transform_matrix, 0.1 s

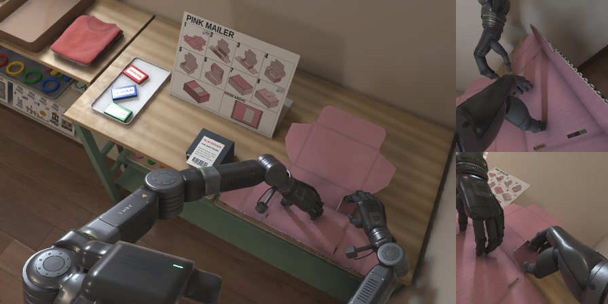R 622 -222 803, 39 40 -83, 74 41 54, 31, tips 15 24 124, 21 69 125, 4 70 125, -13 71 122, -28 72 109. L 568 -85 757, 18 0 -98, -3 100 -1, 83, tips 15 2 124, 21 -95 125, 4 -96 125, -12 -97 122, -27 -97 106. Base. Camera -14 -135 1924, 48 25 -84, 47 -88 1
right matrix: -0.552 0.739 0.386 0.622 0.822 0.407 0.398 -0.222 0.137 0.537 -0.832 0.803; gripper: 0.031; thumb: 0.015 0.024 0.124; index: 0.021 0.069 0.125; middle: 0.004 0.070 0.125; ring: -0.013 0.071 0.122; little: -0.028 0.072 0.109
left matrix: -0.983 -0.033 0.182 0.568 -0.034 0.999 -0.004 -0.085 -0.182 -0.010 -0.983 0.757; gripper: 0.083; thumb: 0.015 0.002 0.124; index: 0.021 -0.095 0.125; middle: 0.004 -0.096 0.125; ring: -0.012 -0.097 0.122; little: -0.027 -0.097 0.106
base: 0.000 0.000 0.000

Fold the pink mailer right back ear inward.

right matrix: -0.554 0.739 0.384 0.616 0.821 0.407 0.400 -0.223 0.139 0.537 -0.832 0.839; gripper: 0.032; index: 0.022 0.071 0.125; ring: -0.013 0.070 0.122
left matrix: -0.984 -0.027 0.175 0.563 -0.025 1.000 0.013 -0.081 -0.175 0.008 -0.985 0.740; gripper: 0.068; thumb: 0.019 -0.007 0.126; index: 0.024 -0.088 0.127; middle: 0.004 -0.095 0.125; ring: -0.013 -0.097 0.122; little: -0.027 -0.097 0.107
